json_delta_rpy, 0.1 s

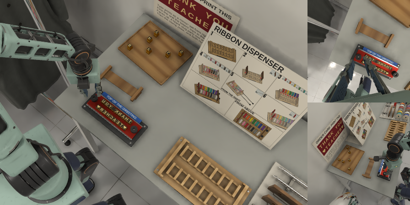R 296 196 108, 1 0 -100, 84 -55 1, 34. Camera 172 -299 1129, 25 30 -92, 81 -59 3

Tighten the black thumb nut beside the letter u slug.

{"arm": {"position": {"x": -0.4, "y": -0.1, "z": 0.6}}}
